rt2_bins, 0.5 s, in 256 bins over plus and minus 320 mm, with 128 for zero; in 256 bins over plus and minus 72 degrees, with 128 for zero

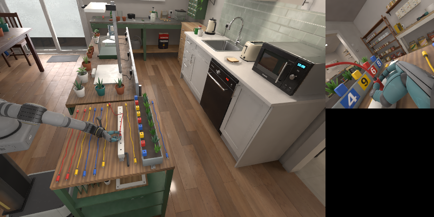R 653 -88 847, 99 6 -15, 6 -100 1, 0, tips 18 30 90, 16 48 92, 5 37 53. Base. Camera 696 -763 1595, 22 75 -63, 97 -24 6

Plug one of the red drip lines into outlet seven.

0 129 128 130 128 128 128 253 128 122 133 126 134 133 128 128 128 128 128 128
